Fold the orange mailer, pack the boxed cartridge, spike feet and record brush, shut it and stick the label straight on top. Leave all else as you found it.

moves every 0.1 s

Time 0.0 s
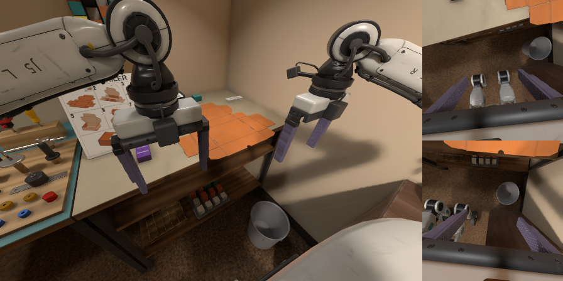C538 R562571329500600500590500544128e622530292 L479567303500600500590500544128e416518267

hold
R500498500 L500498500
R500492500e500492500 L500492500e500492500
R500485500e500484500 L500485500e500484500
R500479500e500479500 L500479500e500479500
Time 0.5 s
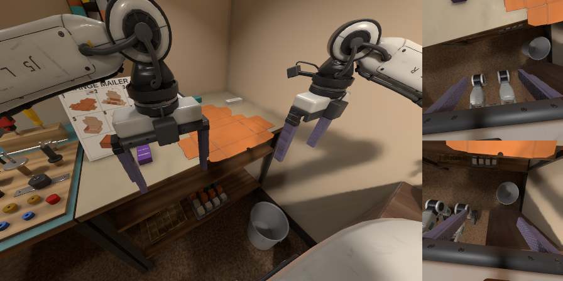C538 R562571329500600500590500544128e622531292 L479567303500600500590500544128e416519267

R500475500e499477501 L500475500e501477500
R500475500e499477501 L500475500e501477500
R500477500e500478500 L500477500e500478500
R500479500e500479500 L500479500e500479500
R500479500e500479500 L500479500e500479500
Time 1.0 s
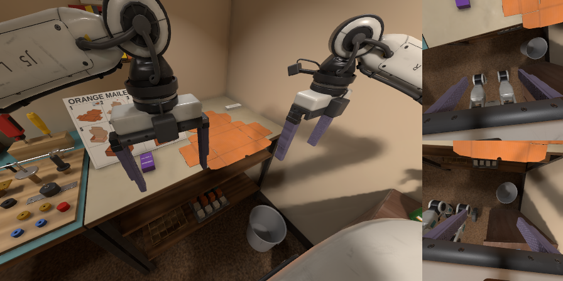C538 R562569329500600500590500544128e622531292 L479566303500600500590500544128e416518267

R500480500e500479500 L500480500e500480500
R500480500e500480500 L500481500e500480500
R500480500e500480500 L500481500e500480500
R500482500e500481500 L500481500e500481500
R500487500e501484499 L500486500e499484500
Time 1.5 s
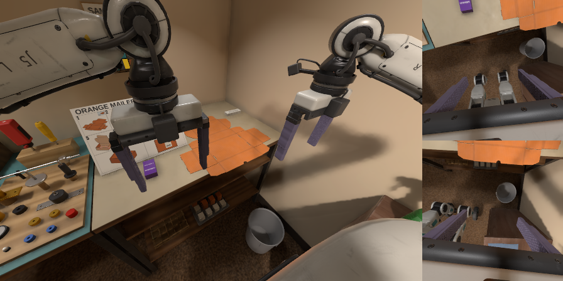C538 R562570329500600500590500544128e622530292 L479566303500600500590500544128e416518267

R500494500e501491499 L500494500e499491501
hold
hold
hold
hold
hold
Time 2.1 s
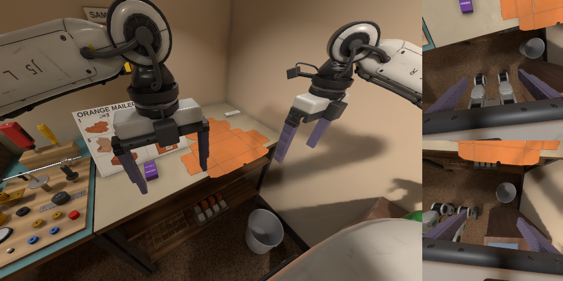C538 R562571329500600500590500544128e622530292 L479568303500600500590500544128e416518267

R499500500
R497501500500501501500
R494502500499502503500
R490502500499503505500
R486503501498504506500
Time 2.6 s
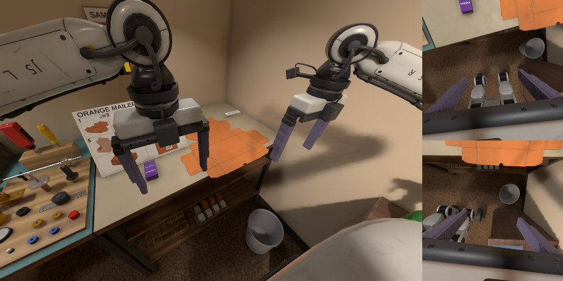C538 R559572329495600499591505540128e622531292 L479568303500600500590500544128e415518267

R482503501498506508500
R478503502497507510500
R475503502497508511500
R472503502496510512500
R469501503495512514500
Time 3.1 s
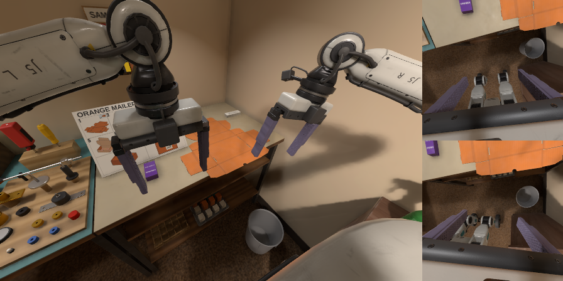C538 R545574330474597495593526524128e622531292 L479568303500600500590500544128e416518267

R467499504493514516500
R464497506492516517500
R462494508491517518500
R462491510489519519500
R462488513487522520500
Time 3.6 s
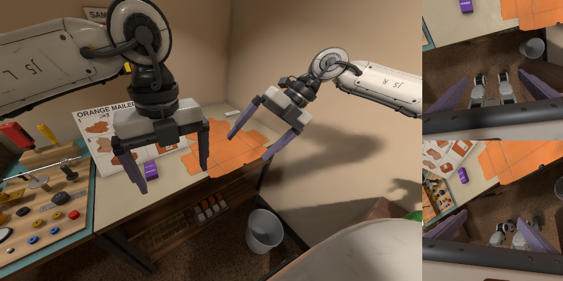C538 R525571334442581492581557487128e621531293 L479568303500600500590500544128e416518267

R463485517484524521500
R465482521481527522500
R468480524476530523500
R472478526469532524500
R479477525463532524500
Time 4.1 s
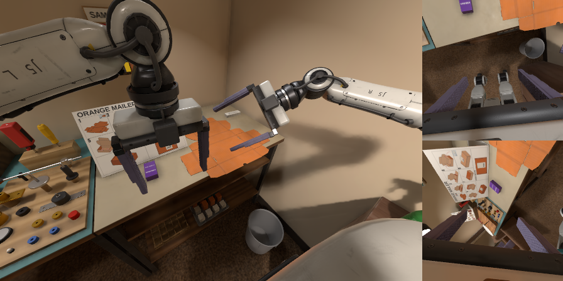C538 R507560346413549503530558424128e621533294 L479568303500600500590500544128e416518267

R486479521459530524500
R492482517457527523500
R496484512454523521500
R498485508452519521500
R499487505451516521500
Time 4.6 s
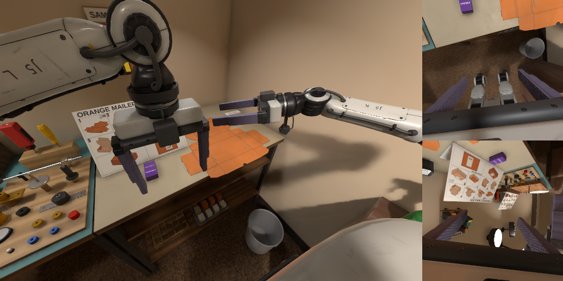C538 R504551354403519517479476405128e623538291 L479568303500600500590500544128e416518267

R500489503449514521500
R501490503447513521500
R501492506446511521500
R499495508445510521500
R497500512443510521500
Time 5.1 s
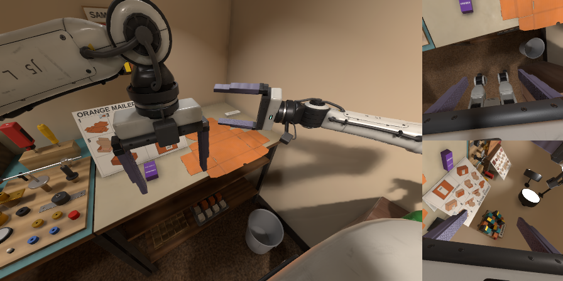C538 R504547357404504527488406469128e625540288 L479568303500600500590500544128e415518267

R494507516441511521500
R491517520438512520500
R488527522439513517500
R486535521443515513500
R486540519449516508500
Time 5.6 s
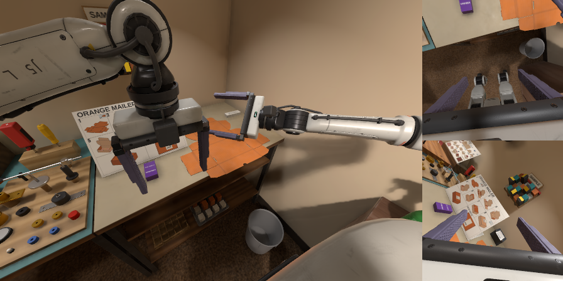C538 R499558367411512544526435571128e620536296 L479568303500600500590500544128e416518267

R489542515455516503500
R493539512462517498500
R498534507468516493500
R504530503473514489500e483479515
R511524500478513485500
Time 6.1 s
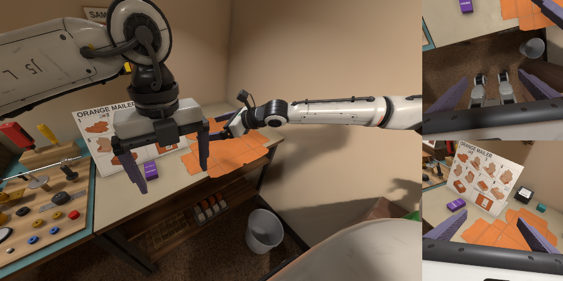C538 R496579373428550548551491586128e610529307 L479568303500600500590500544128e416518267

R518518496482511483500
R523514493485508482500
R528510492487506483500
R531508490488505483500
R533507488488505484500
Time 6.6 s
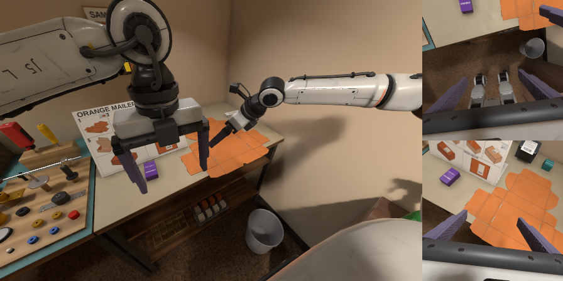C538 R511586368459583537563497578128e605521309 L479567303500600500590500544128e416518267

R533506487488505485500
R534505487488504486500
R534505487488504488500
R533505487489504489500
R531504488490504490500
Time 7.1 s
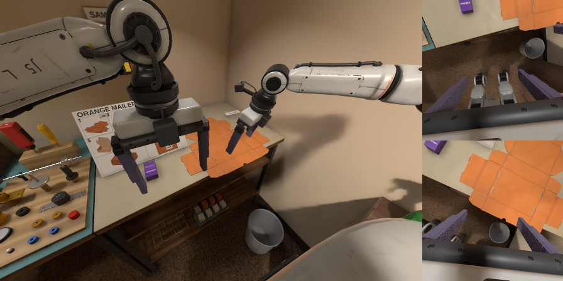C538 R528589361480596521568498574128e605519308 L479567303500600500590500544128e415518267

R528503488491504491500
R526502488491504491500e501503500
R523501489492503492500e500503501
R519500489493502494500e501503500
R516500491494502495500
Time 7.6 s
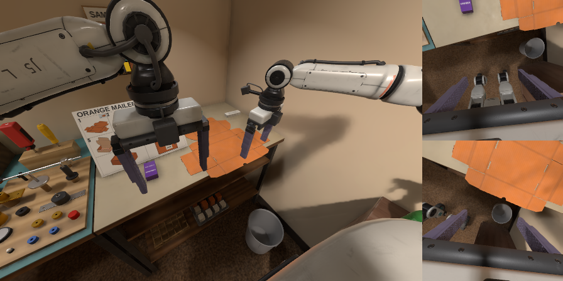C538 R541589355495600506572499570128e606520308 L479567303500600500590500544128e416518267

R513500493495502496500
R509500495496501497500
R506499496498501498500
R504500498499501499500
hold
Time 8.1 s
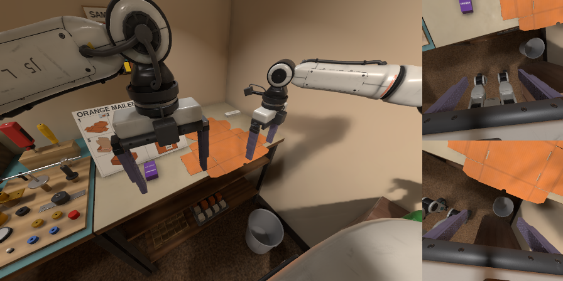C538 R546589352500600500574500568128e607520308 L479567303500600500590500544128e416518267

R500500500
hold
hold
B500500499
B500500493
B500500484
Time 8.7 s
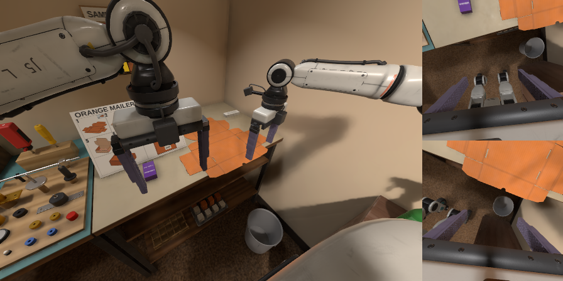C538 R546589352500600500574500568128e606520308 L479567303500600500590500544128e415518266

B500500473
R501500500 B500500463
L501500500 B500500453
R501500500 B500500445
B500500439
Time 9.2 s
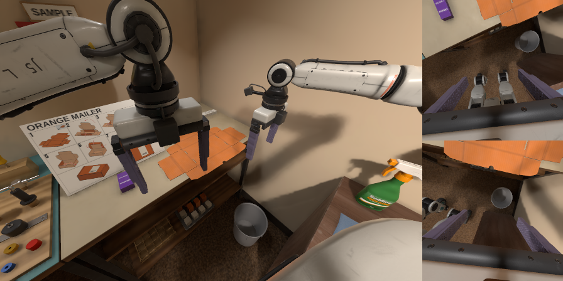C538 R546589352500600500574500568128e605520310 L479567303500600500590500544128e415518265

R501500499 B500500433
R501500499 B500500428
L501500500 B500500424
B500500422
R500500500 B500500421
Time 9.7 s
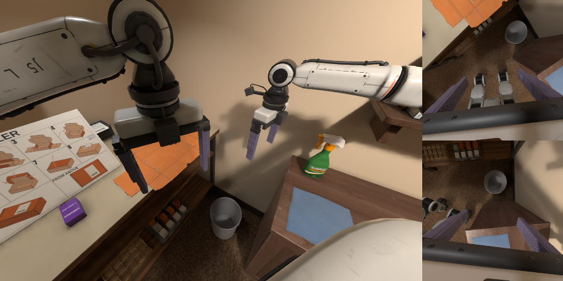C538 R546589352499600500574500568128e604521310 L479567303500600500590500544128e414518264

B500500422
B500500425
B500500428
B500500433
B500500439
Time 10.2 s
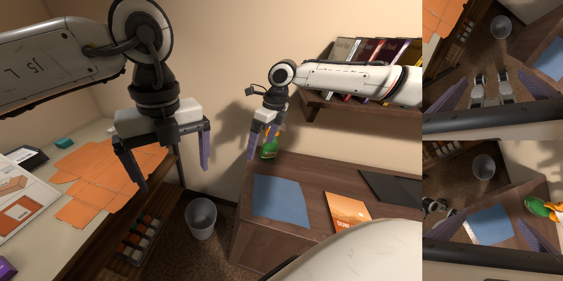C538 R546589352499600500574500568128e605521310 L479567303500600500590500544128e415518265

B500500446
R499500500 L499500500 B500500454
B500500464
B500500474
R499500500 B500500483
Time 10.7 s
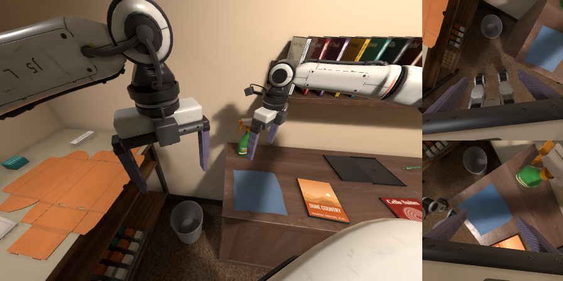C538 R546589352499600500574500568128e607521308 L479567303500600500590500544128e415518267

R498500501 L499500500
B504500505
B512500518
B521501530
L498501502 B529501541
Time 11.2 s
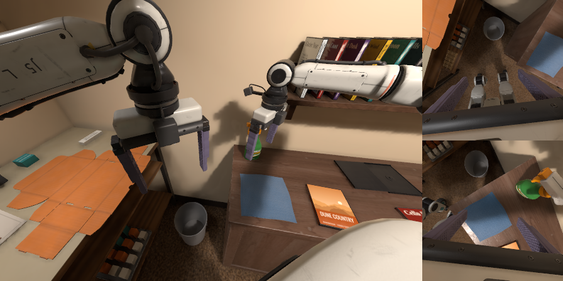C538 R546589352499600500574500568128e606521308 L479567303500600500590500544128e415518267

R498500501 B536501551
L499500500 B541502560
L499500500 B546503566
B549503571
R499500500 B551504574
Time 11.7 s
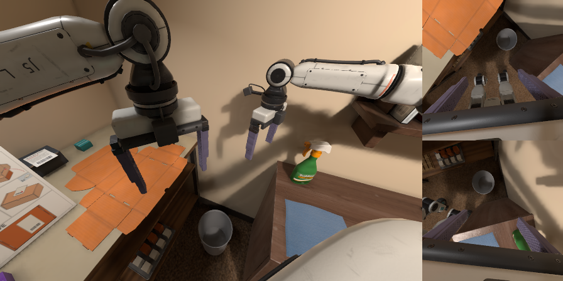C538 R545589352500600500574500568128e606520308 L479567303500600500590500544128e415518267

R499500500500499500500 B552504576
B551504575
B549503571
B546503565
R501500499 B541502559
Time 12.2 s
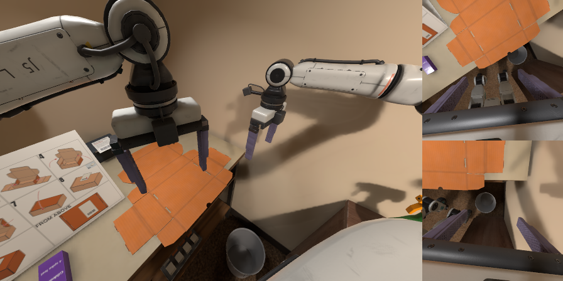C538 R545589352500600500573500568128e606520308 L479567303500600500590500544128e415518267

B534502551
B527501540
R501499499 B520501529
R502499499 B512500517
R502500499500501500500 L502500500
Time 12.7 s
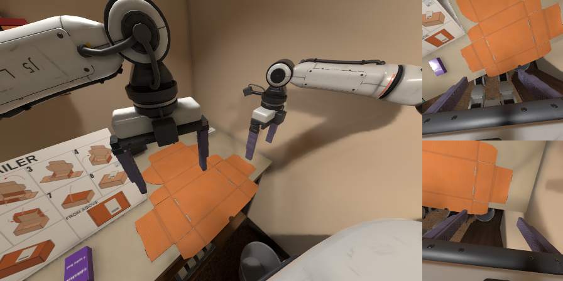C538 R546589352500600500573500568128e607520307 L479567303501600500590500544128e416518267

hold
L501499499
hold
hold
hold
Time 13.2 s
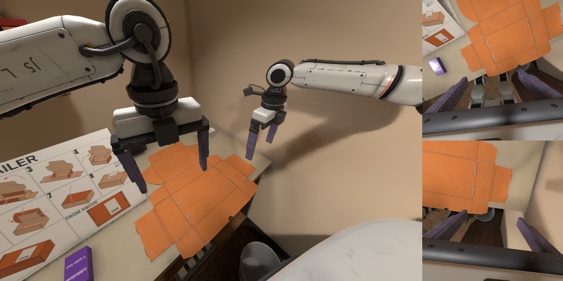C538 R546589352500600500574500568128e606520308 L479567303500600500590500544128e416518267

hold
R503512498500500500460 L497518489500497500460e488497493
R505524496500501500460e507515498 L494536479500493500460e481503491
R506528494500501500460 L492542475500491500460e478514492
R505527495 L493542475500492500500e481519494
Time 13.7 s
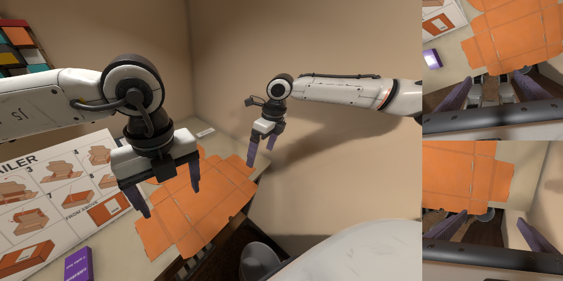C538 R548599350500600500574500567123e609525307 L476582294500600501585500553096e409520264

R505527496500501500500 L493542475499492500460e483519494
R505528496500501500460 L493542476499491500460
R503528497501501500460 L493543477499491500460
R502529498501500500460e501512501 L493544479500491500460
R501529499500500500460 L495546483500494500471
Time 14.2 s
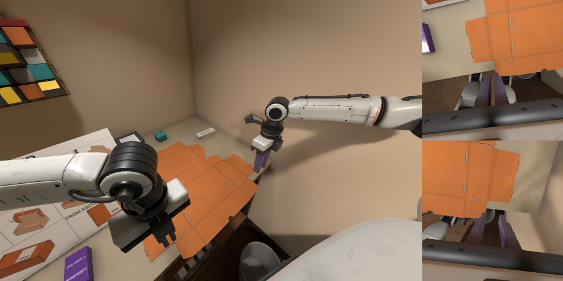C538 R550613349500600500575500566032e610530307 L473604283500600500576500565008e401531261

R501528500500500501468 L497547488
R500528500 L498548493
R501528499500500500500 L499547497
R500527500 L500538500
R500524500e497511504 L500527501
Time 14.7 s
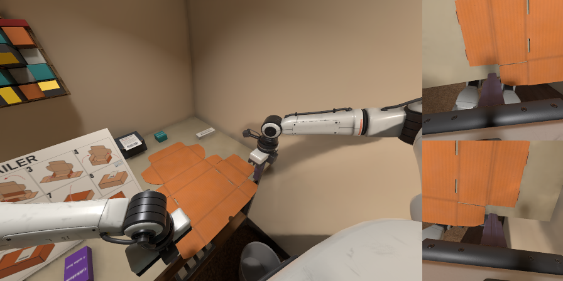C538 R550630348500600500575500566000e608534309 L472630279500600500575500566000e401545261

R500515500 L500514500
L500505499
hold
hold
R499503499 L501503500
R498502498 L502502502
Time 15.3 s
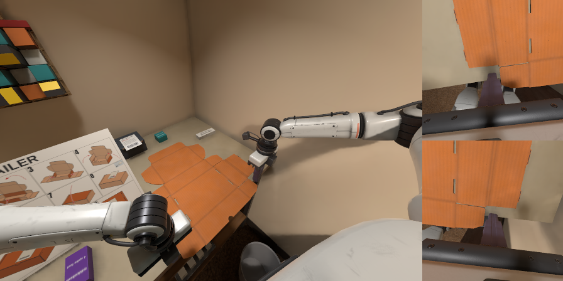C538 R550631349500600500575500566000e608536310 L472631280500600500575500566000e401547261

R494501495 L505501504
R491501492 L508500507
R493497494 L507497507
R496492496 L504492504
R496487497 L503486503
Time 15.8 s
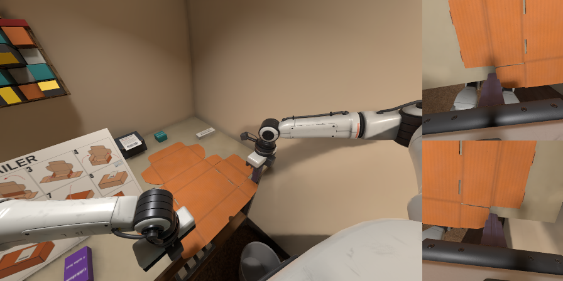C538 R548630347501600501575499566000e607536310 L474630281499600499575501566000e403546263

R495484496 L504484504
R495485496 L505485505
R495487495 L505486505
R495490495 L505488505
R496493496 L504492504
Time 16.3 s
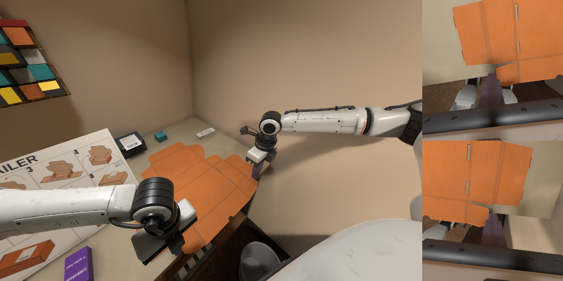C538 R546623346501600501575499566000e608534309 L475623283499600499575501566000e404543264

R503500502 L498500498
R509509507 L492508493
R507520506 L492519493
R502525502 L497525498
R498516499e495499504 L501517502
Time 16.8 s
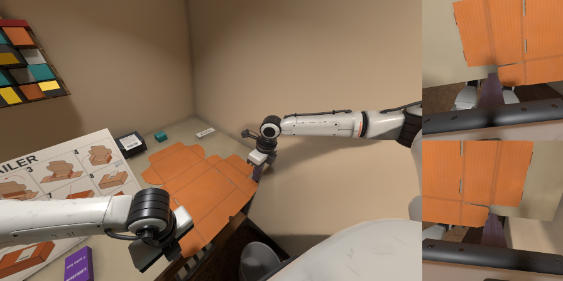C538 R548629347500600500575500566000e608536310 L473629281500600500575500566000e402546262

R496502497e499496501 L504502504
R494489495499500502500 L506489504502500498500
R493481493496500505500 L507481506504500495500
R489478490494500507500 L512478510506501493500
R485480486494500507500 L515479514507500493500
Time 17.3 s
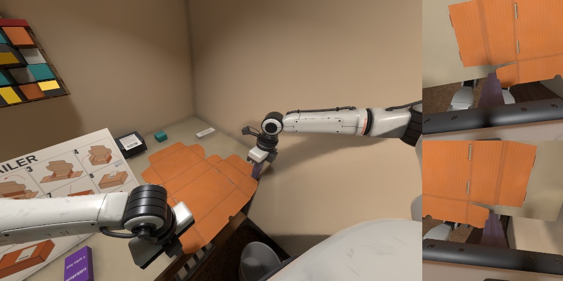C538 R545623345495600496575507566000e609535308 L476624283505600504575494566000e401544261

R481484483493500507500 L520482518507500492500
R478488480493500508500 L523487521506501492500
R478493480493500507500 L523493521506501493500e507500505
R478497480493500507500 L522497519507500493500
R478503481494500507500 L521502518507500492500
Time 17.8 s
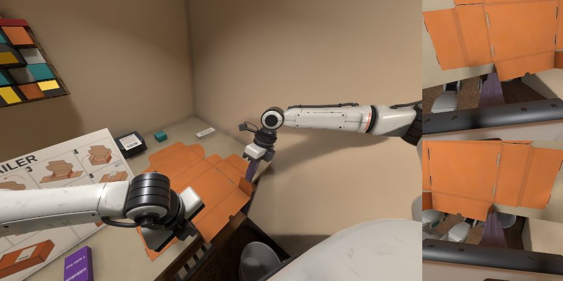C538 R534617335482597484573524564000e609534308 L487618293518597516573476564000e403544263

R479507482494500507500 L521507518506500493500
R482512484495500506500 L519512517505500494500
R484516486496500505500e493503506 L517516515504500495500
R483516485497500503500e492500507 L517515515
R483514485499500502500 L517514515502500498500
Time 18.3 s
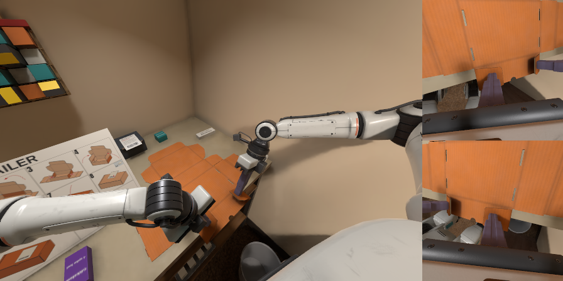C538 R524624326473593476570537562000e606536311 L498624302527593524570464562000e408551265

R488513489 L512513510
R494512494 L505512505
R498507498 L501508502
hold
R500505499
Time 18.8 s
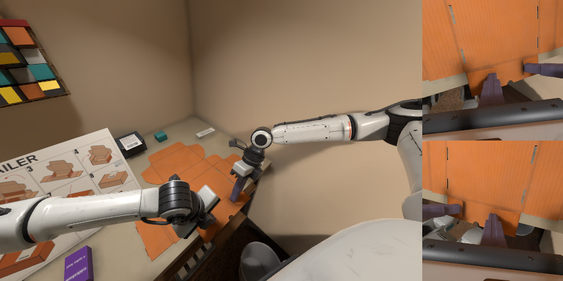C538 R521628323472593476569537562000e604537313 L501628306528593525570462561000e411554266

hold
R501503500 L499502499
R508493507501500498500 L492492493498500502500
R516481514503500495500 L483481486495500505500
R521473519506500493500 L479473482493500507500
R523474520508500491500 L478474479491500509500
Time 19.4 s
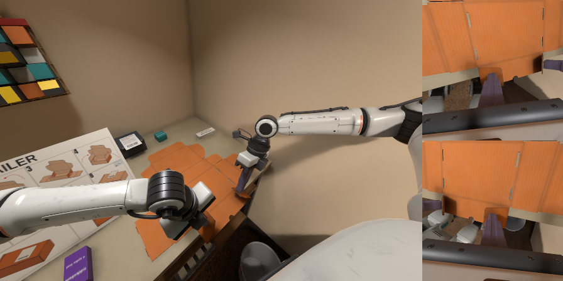C538 R528619329480596482572527564000e607535311 L494619299521596518572473564000e408547266

R526480523510500489500 L474480477490500511500
R525488528510500489500 L468488478490500512500
R507499540507500492500e482490514 L459498497493500509500
R486508552504500495500 L450507519495500505500
R476512558502500496500 L445512530496500503500
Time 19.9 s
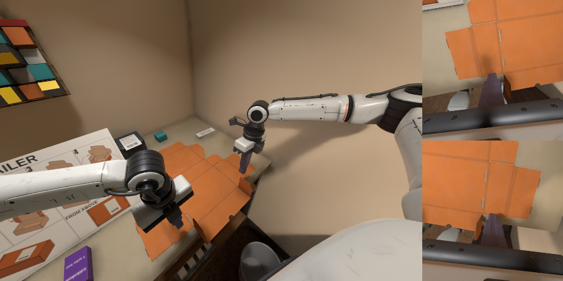C538 R532616348493600494575509566000e600531315 L475616297506600506575491566000e402540263

R475513558502500497500 L445513531497500503500
R475512557503500498500 L446512531498500503500
R476512556504500498500e447507520 L447512530498500503500
R477511552504500498500e447511516 L451511528499500503500
R479510548503500498500e448520511 L456509525499500503500
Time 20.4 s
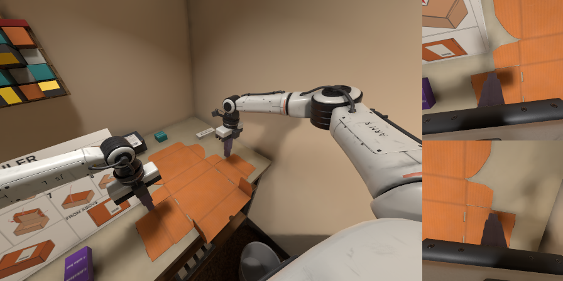C538 R519623381499600498575502566000e571535328 L444624315501600500575499566000e396543257

R484514536503500499500e456524506 L467513520
R491522516502500499500e476518501 L486521511
R495522502 L500521505
R494513495 L507511505
R493501494 L508500507
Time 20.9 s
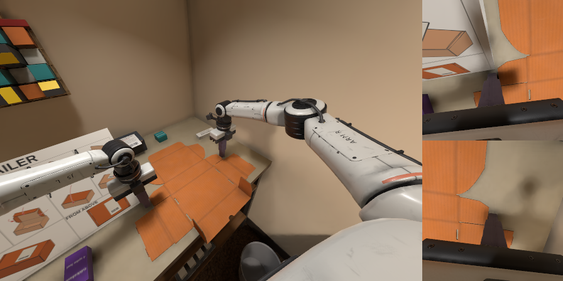C538 R514631386500600500575500566000e558543329 L438631320500600500575500566000e398547259

R495495496 L506495505
R497490498 L503489503
R496486497 L505485503
R495485496 L505484504
R494486496 L506486504
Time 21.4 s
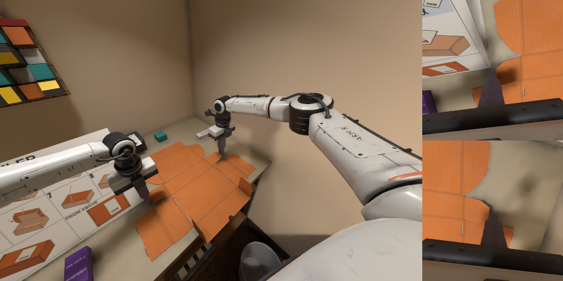C538 R513625385501600501575499566000e560540329 L440625321499600499575501566000e399544260

R494489496 L506487504
R494491496 L506489504
R498496499 L502495501
R505504504 L495503495
R509514507 L491513492
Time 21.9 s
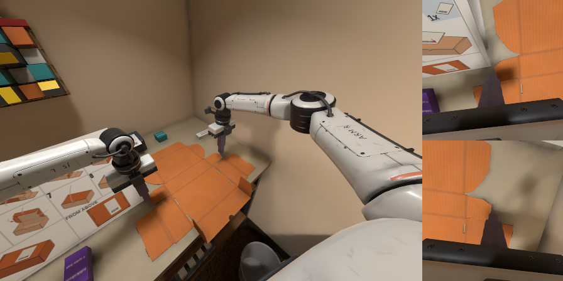C538 R513623385500600500575500566000e560539329 L439623321500600500575500566000e399543260

R506523505 L495523495
R500523501 L500523500
R497512498 L503512503
R495497496500500501500 L504497504501500499500
R494485495498500503500 L506485505503500497500
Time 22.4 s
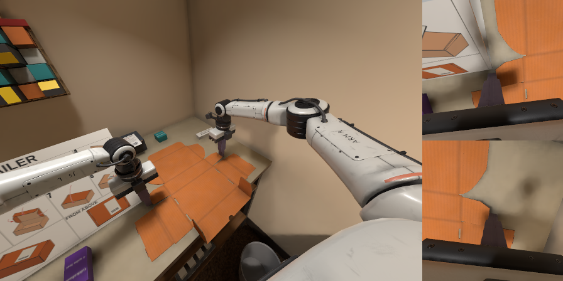C538 R513629385499600500575501566000e559543329 L440629321501600501575499566000e399547259

R490479492495500506500e504490500 L509478508505500495500
R487479489494500507500 L513478511506500494500
R483481485494500507500 L518481514506500493500
R478485482493500507500 L522484518506501492500
R476491480493500507500 L525489520506501492500
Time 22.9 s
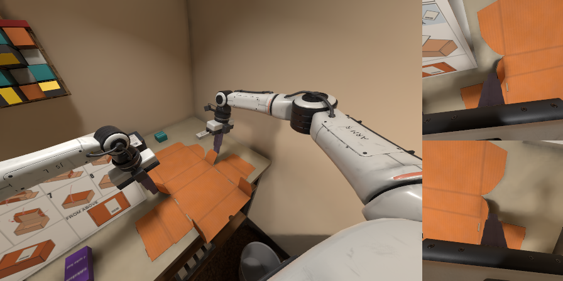C538 R505619379487599489574517565000e561539329 L448619328513599511574483565000e397544258

R478496480493500507500 L523495520506500493500
R479499480493500508500 L522499519507500493500
R479504481494500508500 L521504519507500492500
R480509483495500506500e498506500 L520509517506500493500
R482514484495500505500 L517514515505500495500
